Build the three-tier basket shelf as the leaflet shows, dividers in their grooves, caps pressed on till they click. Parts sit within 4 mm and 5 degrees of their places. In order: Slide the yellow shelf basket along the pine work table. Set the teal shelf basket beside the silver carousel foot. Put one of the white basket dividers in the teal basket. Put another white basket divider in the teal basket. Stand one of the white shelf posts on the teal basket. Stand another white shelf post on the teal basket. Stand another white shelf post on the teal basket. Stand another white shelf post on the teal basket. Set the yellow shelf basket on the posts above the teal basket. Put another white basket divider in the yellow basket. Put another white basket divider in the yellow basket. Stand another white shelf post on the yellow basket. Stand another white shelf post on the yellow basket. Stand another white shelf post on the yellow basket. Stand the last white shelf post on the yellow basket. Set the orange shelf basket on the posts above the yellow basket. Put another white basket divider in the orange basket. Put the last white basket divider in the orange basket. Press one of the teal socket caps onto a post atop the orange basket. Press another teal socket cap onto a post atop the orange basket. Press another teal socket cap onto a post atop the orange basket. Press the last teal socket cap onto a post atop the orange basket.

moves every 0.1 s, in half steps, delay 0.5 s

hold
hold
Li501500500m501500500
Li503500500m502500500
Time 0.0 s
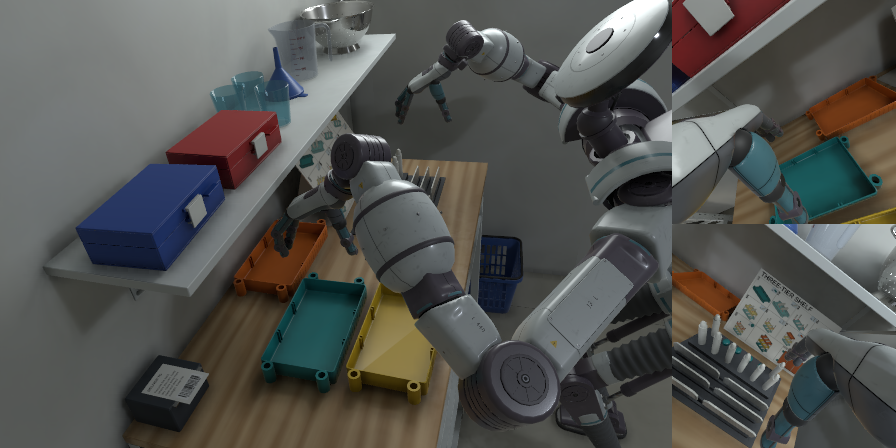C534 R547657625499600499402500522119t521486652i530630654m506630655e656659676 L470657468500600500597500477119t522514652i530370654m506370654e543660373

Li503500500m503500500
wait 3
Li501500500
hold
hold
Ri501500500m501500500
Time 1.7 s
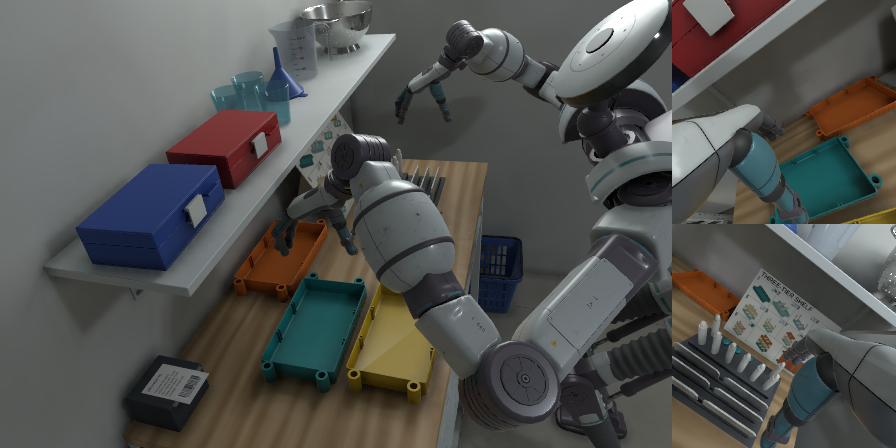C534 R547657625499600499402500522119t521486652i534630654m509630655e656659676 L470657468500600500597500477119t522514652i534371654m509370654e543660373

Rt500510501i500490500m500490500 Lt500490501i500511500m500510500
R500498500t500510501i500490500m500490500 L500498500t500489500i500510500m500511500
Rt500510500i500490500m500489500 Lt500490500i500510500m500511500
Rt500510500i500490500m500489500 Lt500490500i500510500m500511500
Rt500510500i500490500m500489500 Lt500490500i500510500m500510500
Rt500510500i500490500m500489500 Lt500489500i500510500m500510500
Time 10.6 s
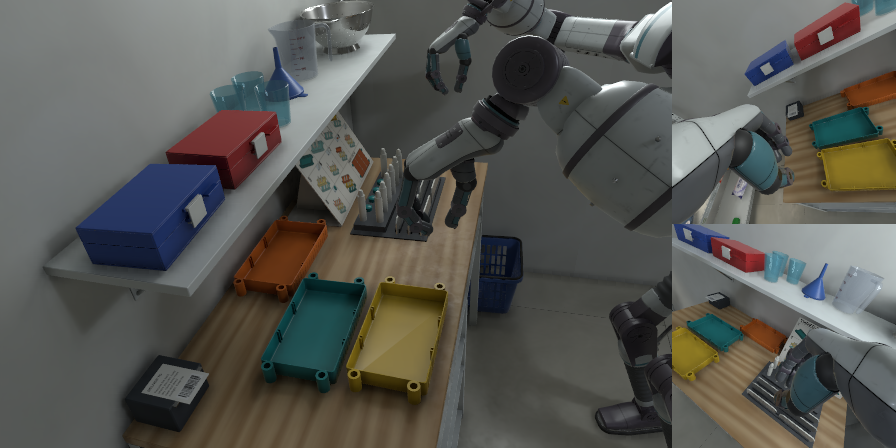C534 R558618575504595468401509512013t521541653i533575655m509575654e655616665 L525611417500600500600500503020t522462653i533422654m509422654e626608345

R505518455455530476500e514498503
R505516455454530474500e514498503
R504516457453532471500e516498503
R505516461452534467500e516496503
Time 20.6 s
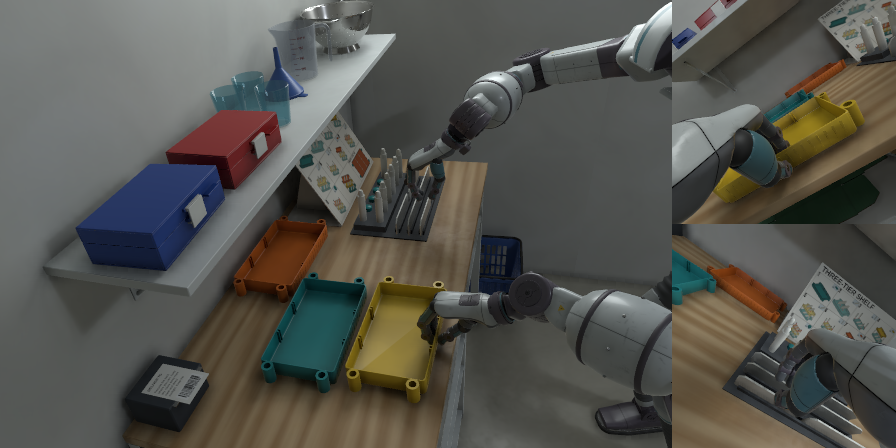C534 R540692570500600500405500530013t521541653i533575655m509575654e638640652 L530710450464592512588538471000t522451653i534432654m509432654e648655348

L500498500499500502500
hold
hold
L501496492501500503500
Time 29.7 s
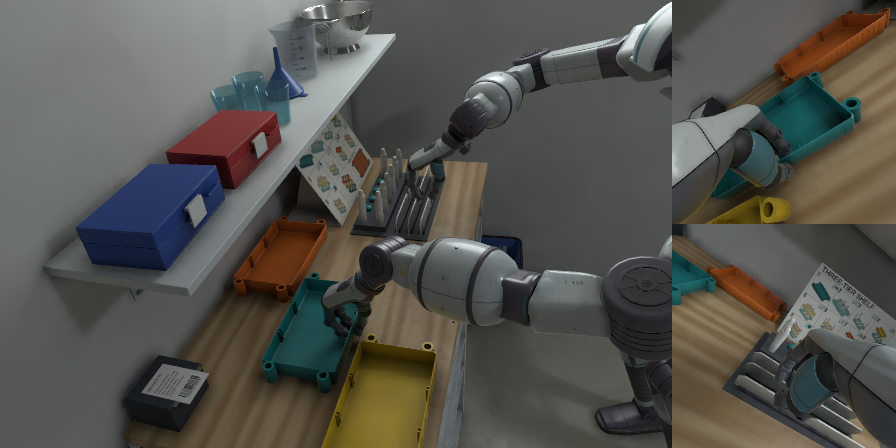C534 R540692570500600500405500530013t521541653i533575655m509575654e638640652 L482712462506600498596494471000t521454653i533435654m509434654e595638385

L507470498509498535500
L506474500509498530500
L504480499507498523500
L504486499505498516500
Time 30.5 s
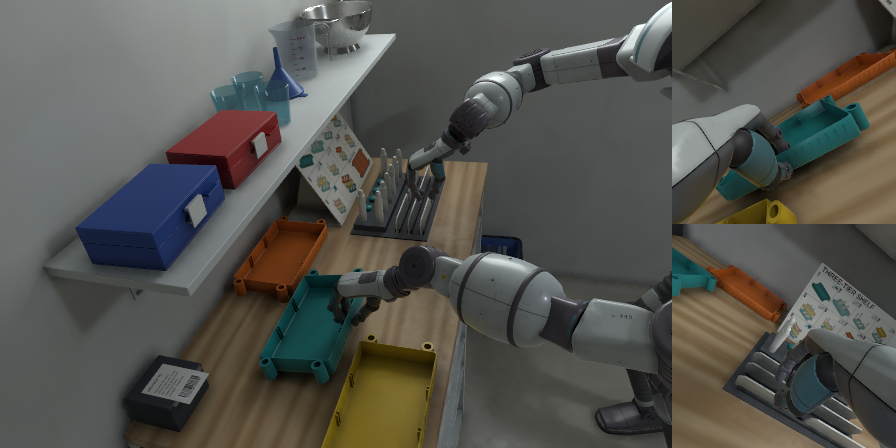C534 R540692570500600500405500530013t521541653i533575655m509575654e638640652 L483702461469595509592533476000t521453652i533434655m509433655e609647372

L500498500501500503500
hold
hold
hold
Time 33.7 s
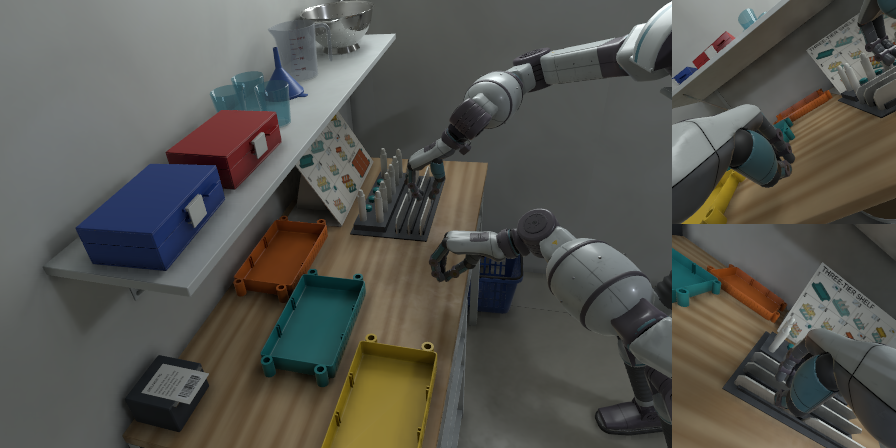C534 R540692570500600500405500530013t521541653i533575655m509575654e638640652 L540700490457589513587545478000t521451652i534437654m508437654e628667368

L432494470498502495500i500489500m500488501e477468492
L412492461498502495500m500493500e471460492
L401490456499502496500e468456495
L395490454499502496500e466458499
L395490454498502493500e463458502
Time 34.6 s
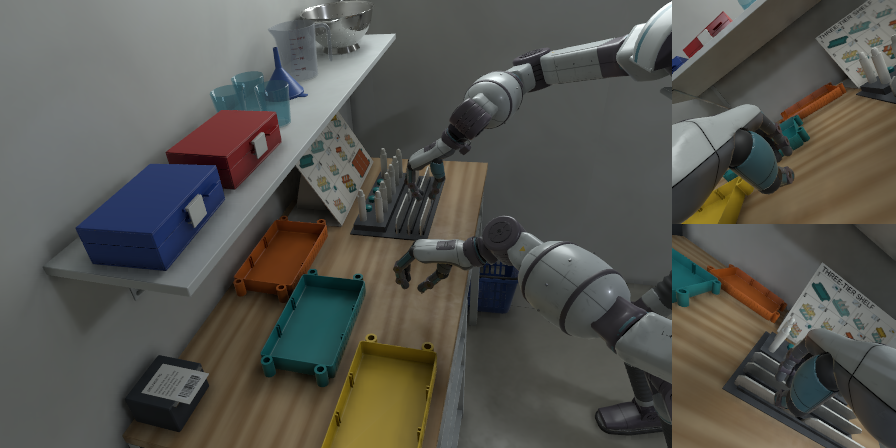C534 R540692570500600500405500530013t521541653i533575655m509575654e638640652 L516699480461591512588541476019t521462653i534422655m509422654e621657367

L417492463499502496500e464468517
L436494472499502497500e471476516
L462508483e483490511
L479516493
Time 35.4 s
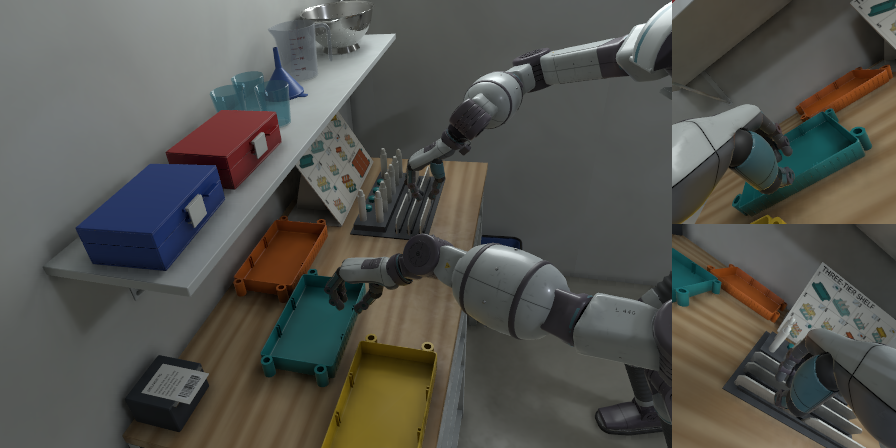C534 R540692570500600500405500530013t521541653i533575655m509575654e638640652 L482696465468594510590534473019t521462653i534422655m509422654e607643372

L504514501
L506526500498500499500
L508540501
L506538502
L504540501
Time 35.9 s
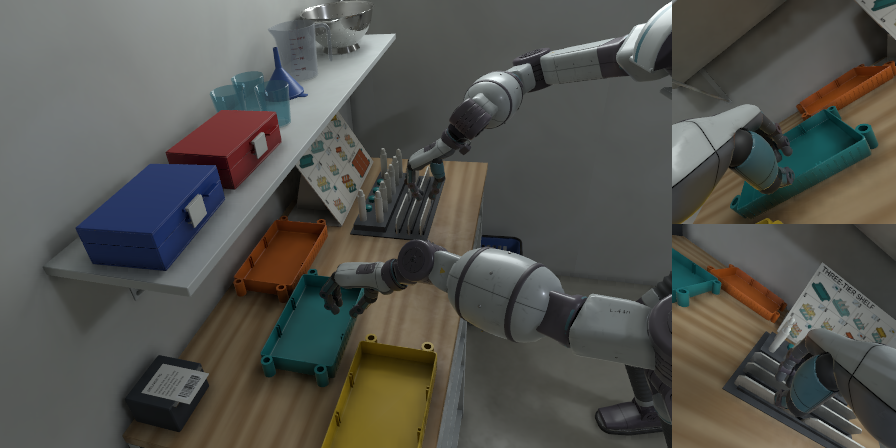C534 R540692570500600500405500530013t521541653i533575655m509575654e638640652 L481698465467594510590534473019t521462653i534422655m509422654e606644373

L502538501t500497500i500502500m500502500
L500532500t500494500i500505500m500505500
L501528503t500494500i500505500
L500516500t500494500i500506500m500505500
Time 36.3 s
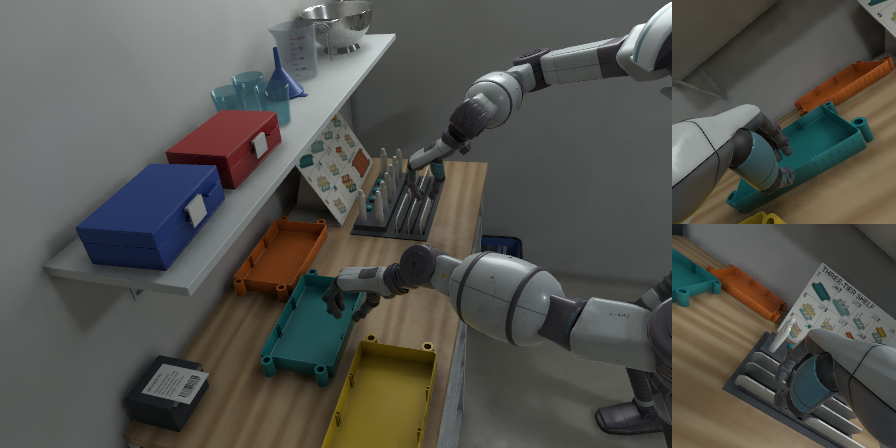C534 R540692570500600500405500530013t521541653i533575655m509575654e638640652 L482703465468594510590534472019t521462653i534422655m509422654e607648374

Lt500495500i500506500m500505500
L500498500t500495500i500506500m500505500
Lt500500499i500506500m500505500
L500500500i500502500m500505500
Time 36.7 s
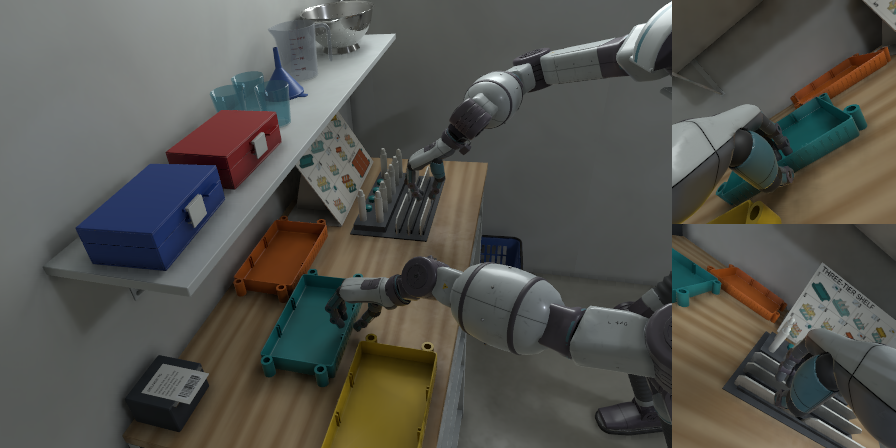C534 R540692570500600500405500530013t521541653i533575655m509575654e638640652 L482710465468594510590534472012t521458654i534425655m509425654e608651376

Lt500494498i499503498m500502499
Lt501486496i498505497m499503497
Lt502480494i498508497m499505496
L500492500501500503500t502481494i498509497m499507496
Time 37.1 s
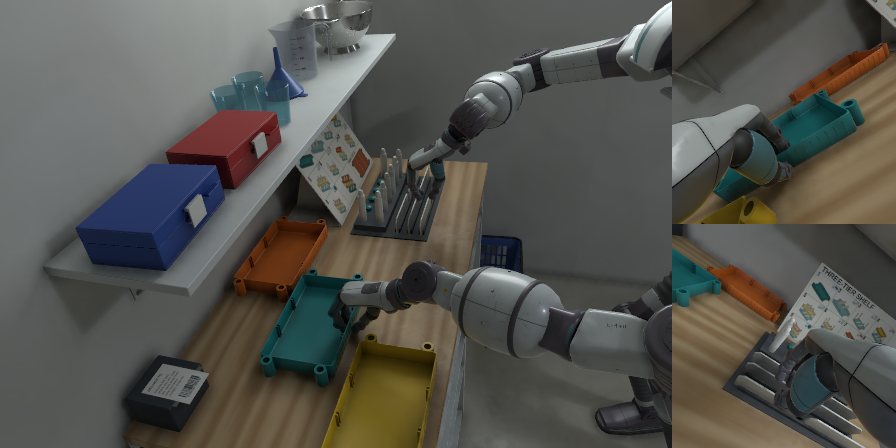C534 R540692570500600500405500530013t521541653i533575655m509575654e638640652 L482712465467594510590534472002t521453654i534431655m509431655e609652376

L502486501504498508500t502483494
L502478501504496512500e515512493
L504476499506494513500
L502474501504496512500
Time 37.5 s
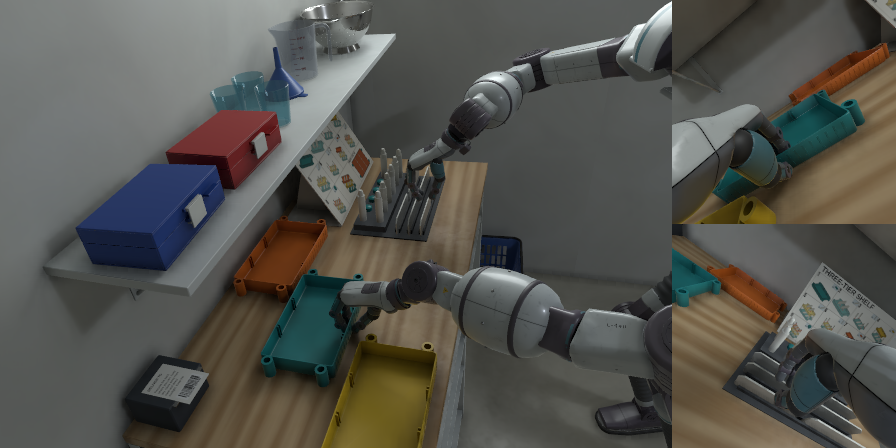C534 R540692570500600500405500530013t521541653i533575655m509575654e638640652 L482712465468594510590534472000t521452653i534433655m509432654e609652376

L503482499505496510500
L500490500502498507500
hold
L500496500
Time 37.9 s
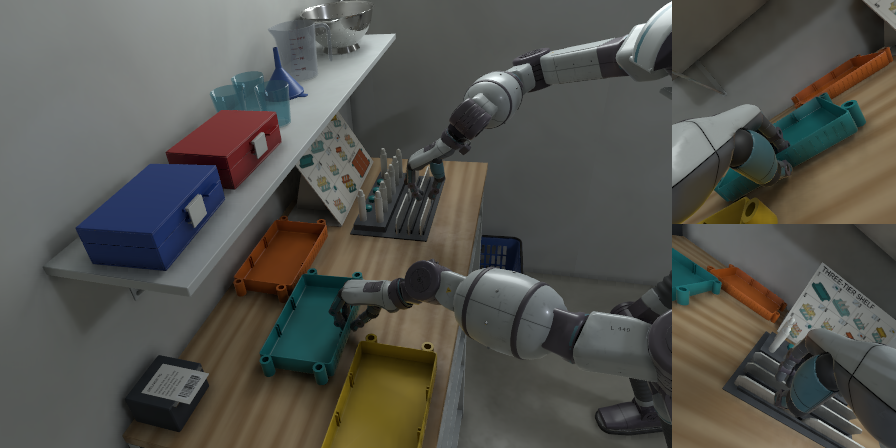C534 R540692570500600500405500530013t521541653i533575655m509575654e638640652 L482709465463592511589539475000t521451653i534432655m509431654e611654375

hold
L500498500501500503500
L500498500
hold
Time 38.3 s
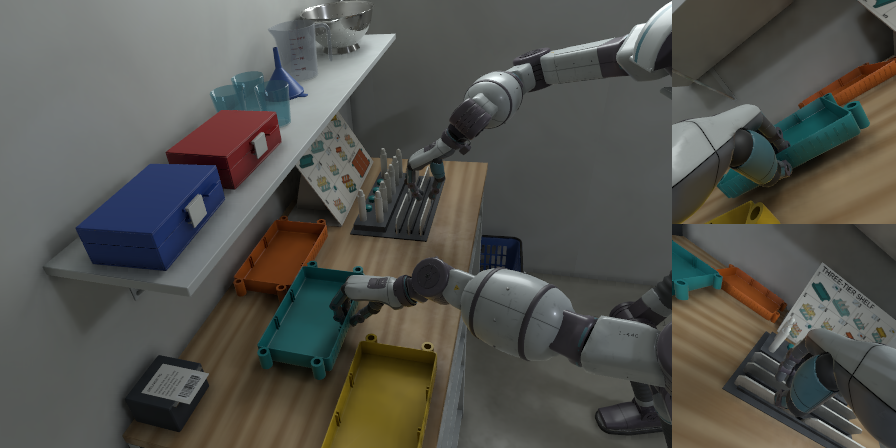C534 R540692570500600500405500530013t521541653i533575655m509575654e638640652 L482706465458590512587544478000t521451653i534432655m509431655e613656374

L504494501
L509490505
L517480512499502502500
L524474517
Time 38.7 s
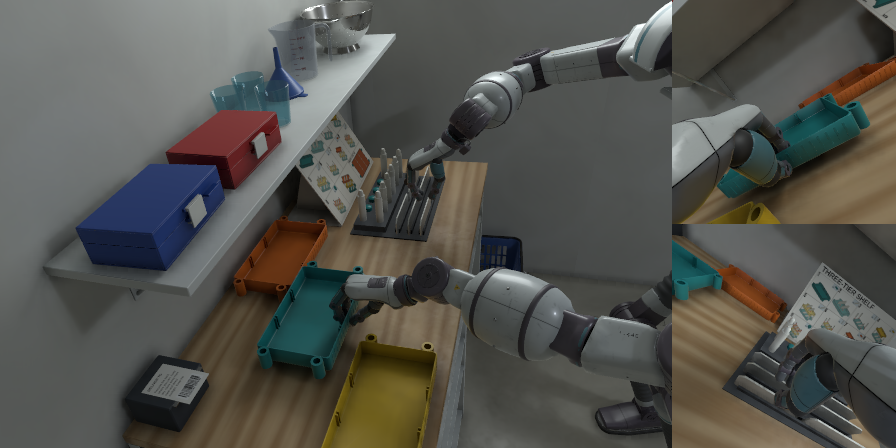C534 R540692570500600500405500530013t521541653i533575655m509575654e638640652 L482706465458590512587544478000t521451653i534433655m509431655e613656374

L530466523500504500500
L538462526502504501500
L547460531e505488485
L554466533500502500500m499510495e509492486
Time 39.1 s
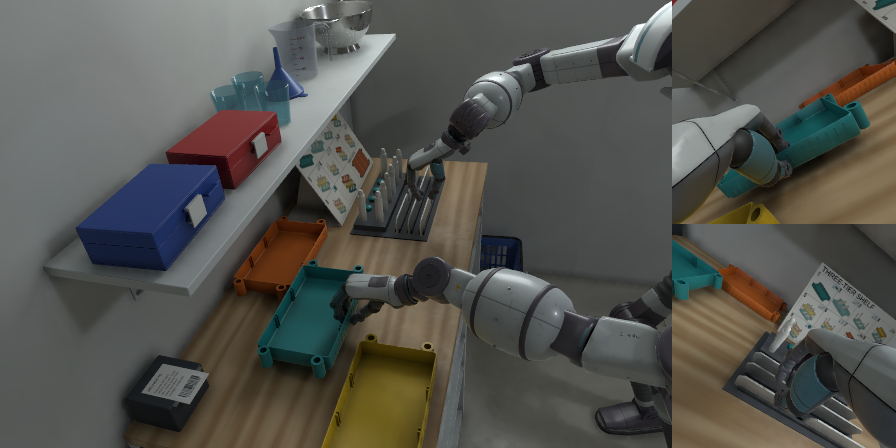C534 R540692570500600500405500530013t521541653i533575655m509575654e638640652 L483705466458590513587544478000t521451653i534432655m509431655e613656374

L560472533e511500487
L566480531e518510489
L576492532e523516489
L583494535e524518491
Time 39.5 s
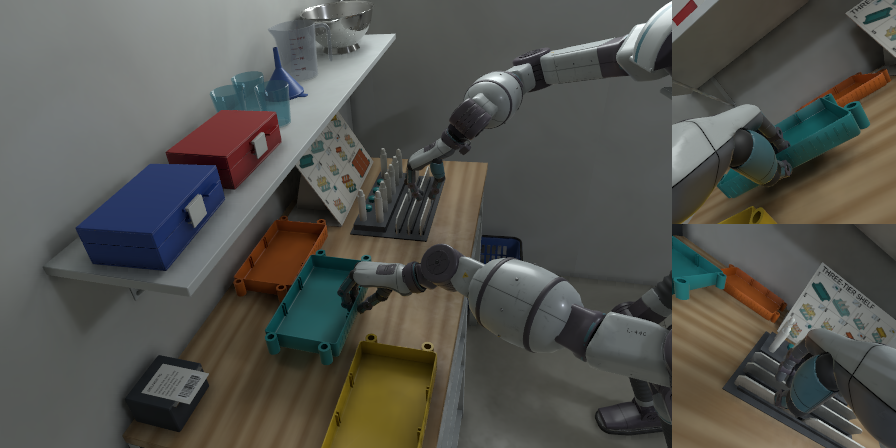C534 R540692570500600500405500530013t521541653i533575655m509575654e638640652 L490698470458590514586544476000t521451653i534433655m509431655e615654371

L591500536500498500500e525524494
L593502536e527528496
L592504534500498500500e526528498
L587510530500498500500t503484495e523528500
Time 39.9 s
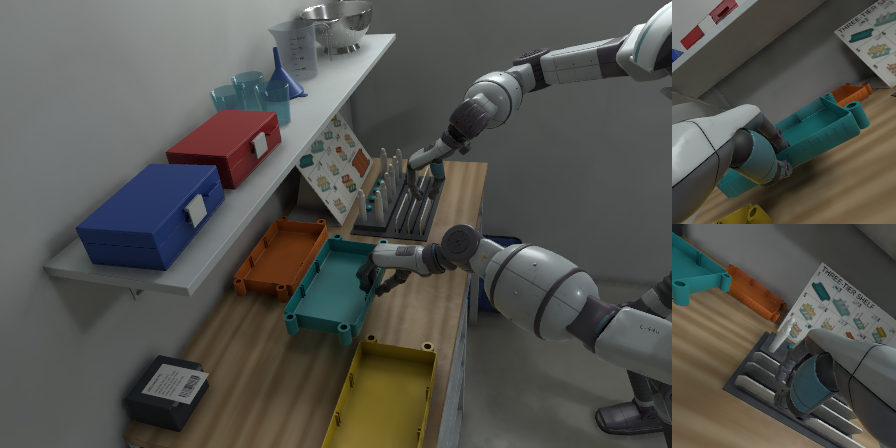C534 R540692570500600500405500530013t521541653i533575655m509575654e638640652 L502694476458590513586544475000t521451653i534432655m509431655e618655369

L578512527e521526501
L568516523500498500500e520524503
L557518518e520522505
L544522513500498500500e518522504
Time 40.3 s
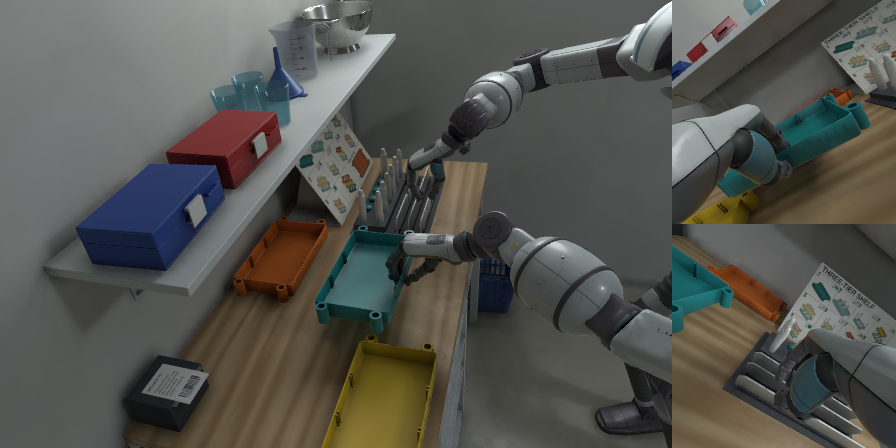C534 R540692570500600500405500530013t521541653i533575655m509575654e638640652 L520694483458590513587544476000t521451653i534433655m509431655e623660367

L527524507e514518503
L514522503
L504514499
hold
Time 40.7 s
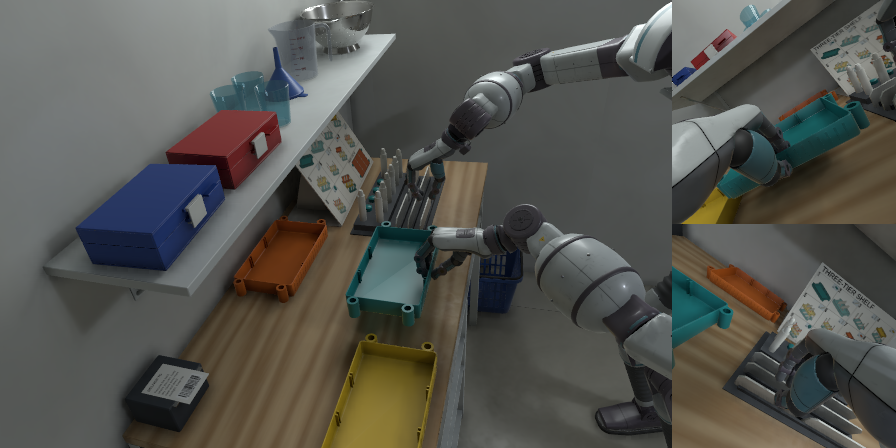C534 R540692570500600500405500530013t521541653i533575655m509575654e638640652 L536696488458590512587543477000t521451653i534433655m509431655e627665368

L500500500
hold
hold
L500510500500500500500
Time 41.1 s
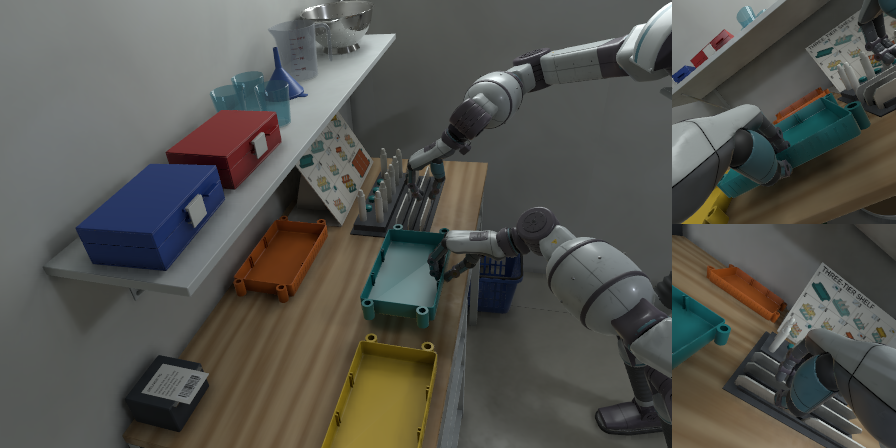C534 R540692570500600500405500530013t521541653i533575655m509575654e638640652 L541701489459590512587543478000t521451653i534433655m509431655e629668368

L499522502499500497500
L499528502
L499524502501500498500
L500524500
L500522500
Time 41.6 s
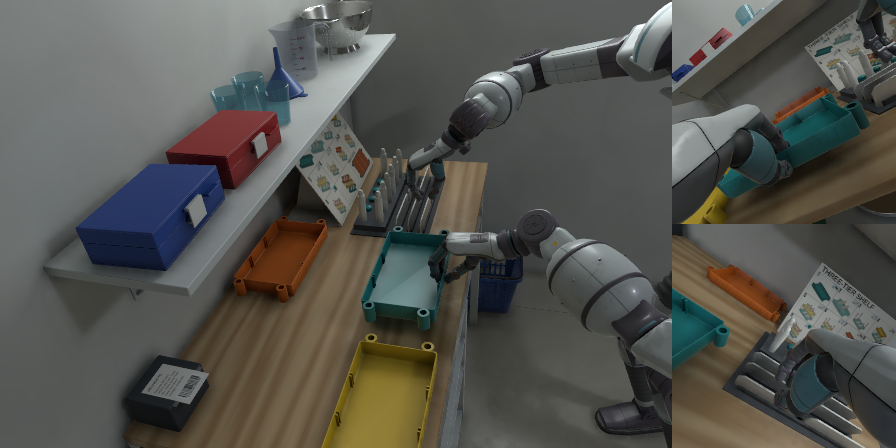C534 R540692570500600500405500530013t521541653i533575655m509575654e638640652 L541701489459590512588543478000t521451653i534433655m509431655e629668368

L500520500499500502500e501504503
L502518501e501502503
hold
hold
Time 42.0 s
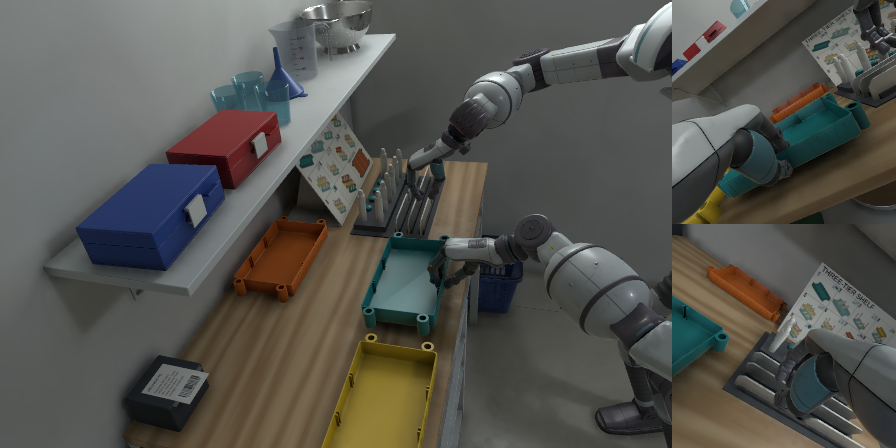C534 R540692570500600500405500530013t521541653i533575655m509575654e638640652 L540707490461591511589541478000t521451653i534433655m509431655e630670369

hold
L500500500500500500500t502492497i499505498m500505497
L498498499t500501500i500501500m500501500
Li500499500m500499500
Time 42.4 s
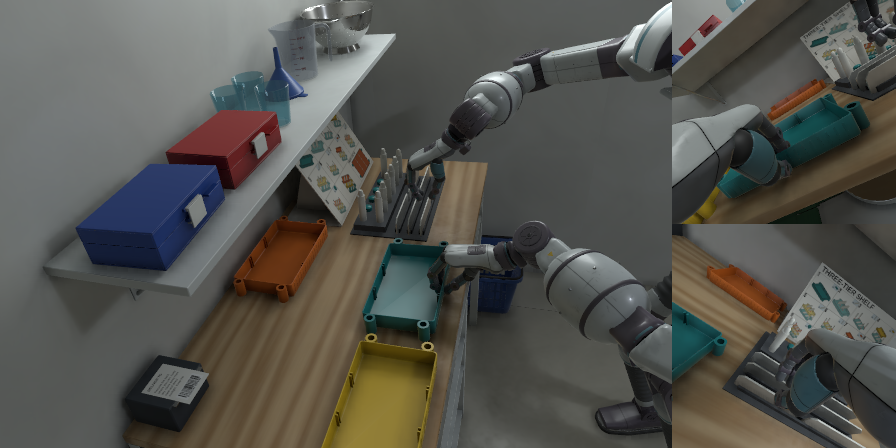C534 R540692570500600500405500530013t521541653i533575655m509575654e638640652 L541711490461591511589541478000t521451653i534433655m509431655e630671370

hold
L502498501t500500499i500499500m500499500
L502494501i500498500m500499500
L500484500t500504500i500494500m500495500
L501472498t500508500i500491499m500491499
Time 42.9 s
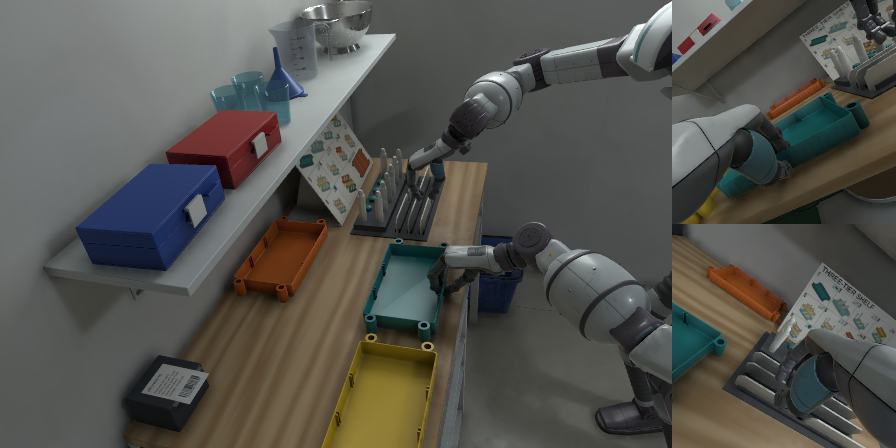C534 R540692570500600500405500530013t521541653i533575655m509575654e638640652 L540711490461591511589540478001t521453653i534432655m509430655e630671370

L501456498t501508501
L499446496t501505500i500496500m500497500
L493448477e491466478
L489460452499500497500e505456460
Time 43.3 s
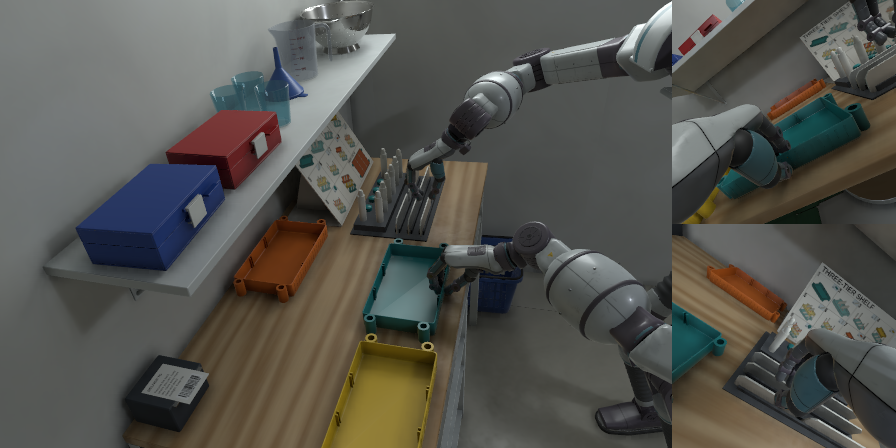C534 R540692570500600500405500530013t521541653i533575655m509575654e638640652 L540710490461591511589541478004t521454653i534430655m509428655e630671370

L483478420e525446441
L478488397499502497500
L473496383
L469494380499502497500e551434431
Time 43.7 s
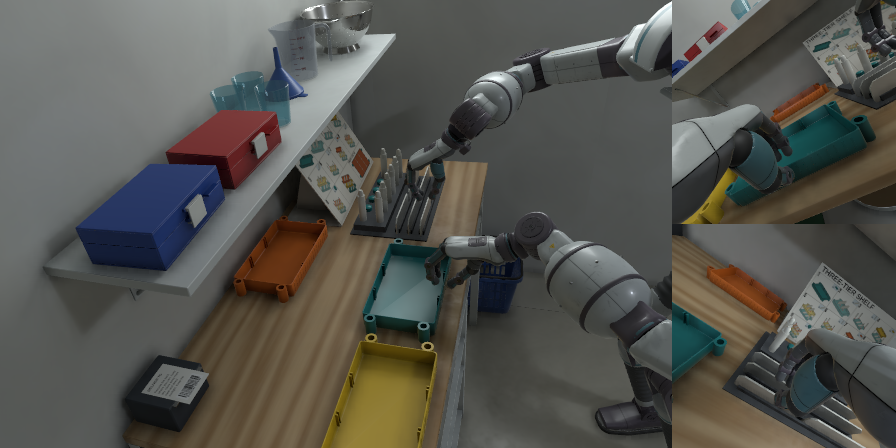C534 R540692570500600500405500530013t521541653i533575655m509575654e638640652 L540702489461591511588541478020t521462653i534422654m509421654e628667368

L467494381501502496500e547430436
L467492381499504496500e545432442
L468496379e545438450
L467492381e542440457
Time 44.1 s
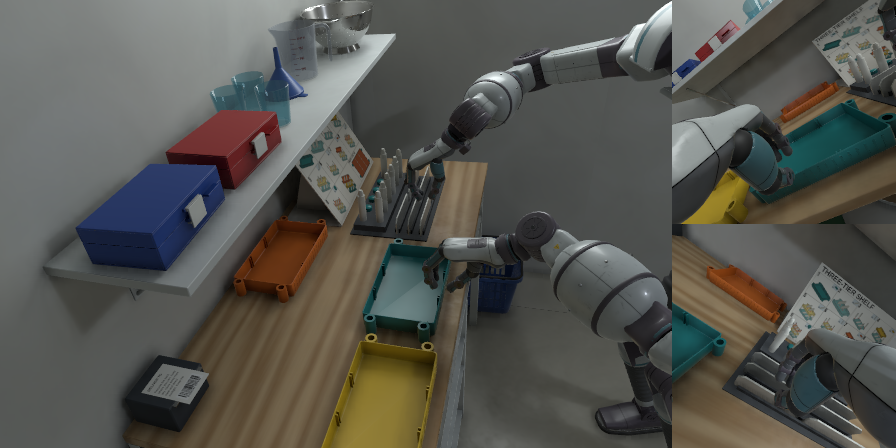C534 R540692570500600500405500530013t521541653i533575655m509575654e638640652 L537697472462592510589539476020t521462653i534422655m509421655e635656355

L467492381501502498500
L469494381499502497500
L469494381499502497500
L468492383499502497500
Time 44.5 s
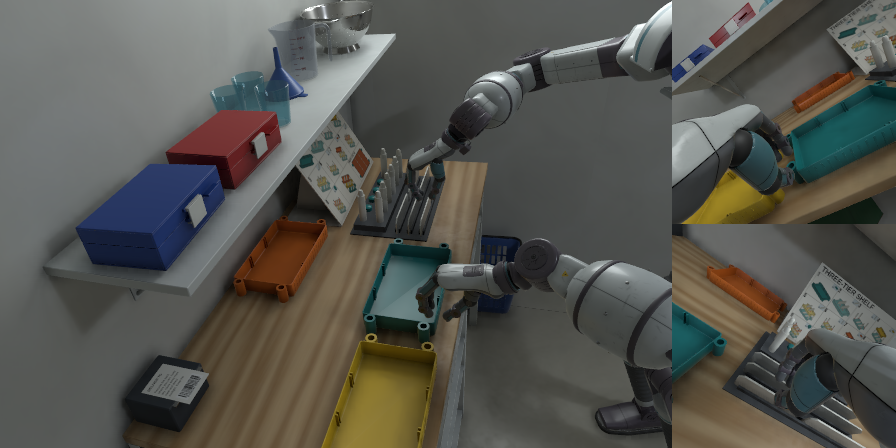C534 R540692570500600500405500530013t521541653i533575655m509575654e638640652 L530696449464593510589537474020t521462653i534422655m509421655e644643343

L471492395
L475496411499502497500e511460487
L486508442
L490514467
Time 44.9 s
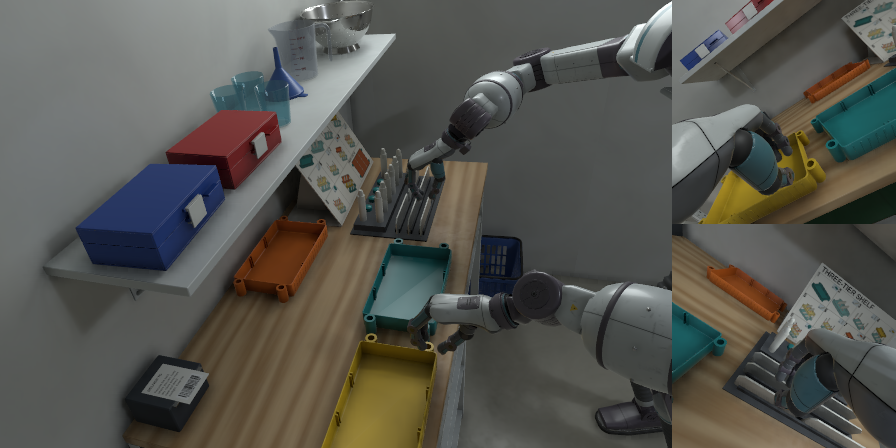C534 R540692570500600500405500530013t521541653i533575655m509575654e638640652 L523695425466593510589536473020t521462653i534422655m509421655e652632336

L497518490
hold
hold
L502500501
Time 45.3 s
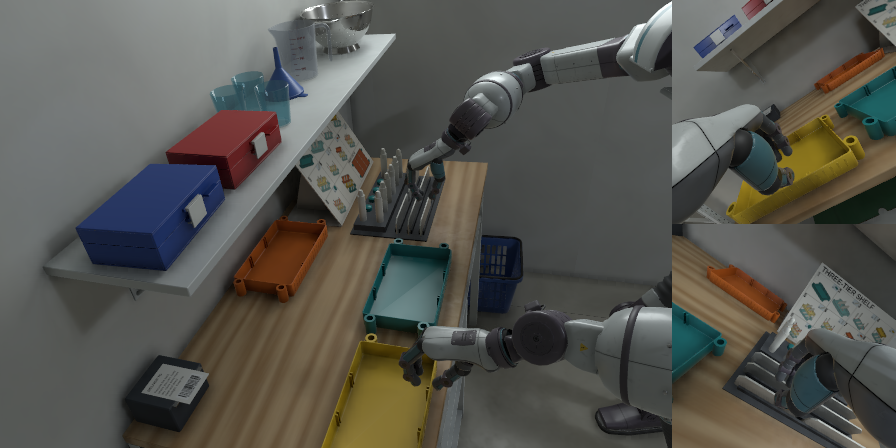C534 R540692570500600500405500530013t521541653i533575655m509575654e638640652 L518694405467594510589534471020t521462653i534422655m509421655e654624334

hold
hold
R500514500
R499530502500502500500
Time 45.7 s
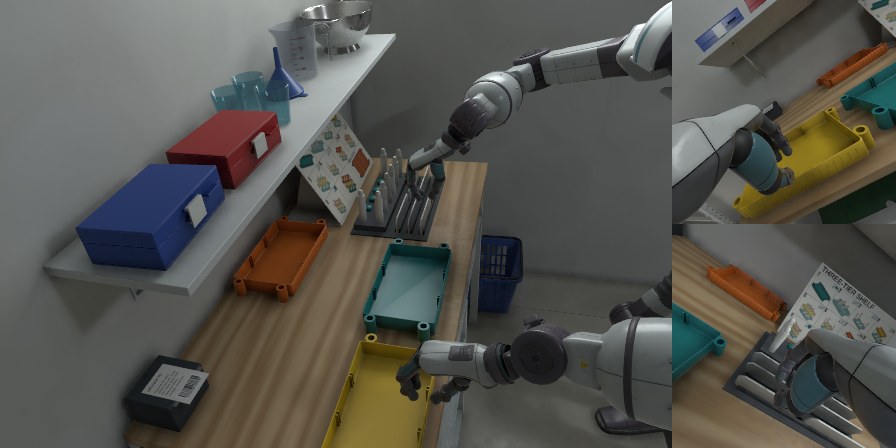C534 R540692570500600500405500530013t521541653i533575655m509575654e638640652 L517696403467594510589534471020t521462653i534422655m509421655e654625334

R499546502
R497550503500502500500t500503500i500498500m500498500
R499544502t500506500i500494500m500495500
R499534502
